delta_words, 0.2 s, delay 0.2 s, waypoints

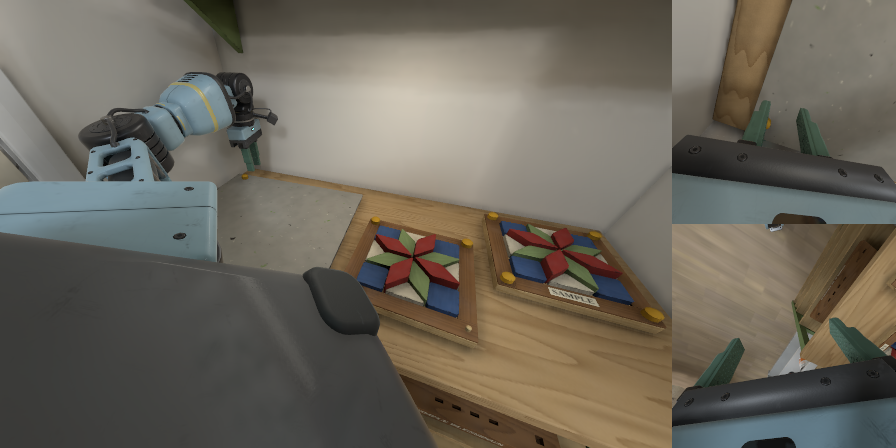R 293 140 -111, 0 100 0, -37 0 93, 110. L -259 307 682, 2 100 0, -15 1 -99, 35. Base. Head 68 39. Camera 1202, 0 63 78, 100 0 0

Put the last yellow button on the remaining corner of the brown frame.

R up 1 L left 48 down 12 away 28 cw 1 B500500500 E499500
